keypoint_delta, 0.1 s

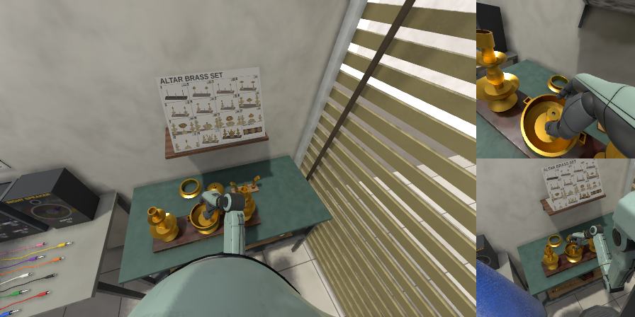R -163 777 382, -34 93 -16, -44 0 90, 37, tips 19 28 149, 19 115 151, 8 53 90, -14 48 80. Base. Head -12 46. Camera 936, 0 72 69, 100 0 0

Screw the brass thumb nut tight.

R502500493489500505502500519t500497500i500498500m500500500r500500500 B500500500
